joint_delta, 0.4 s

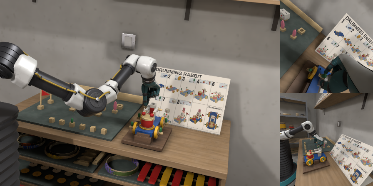R joints 42 45 74 43 -85 -11, 542 -550 161, -8 -2 -100, 100 -3 -8, 9, tips 15 30 124, 15 64 126, 6 44 74, -10 40 66, -22 39 60. Torso joints 343. Base. Camera -859 -893 690, 92 25 -32, 29 -95 9

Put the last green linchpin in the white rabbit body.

R506495494495500497501t500500500i500500500m500500499r500500500l500500500 B500500500
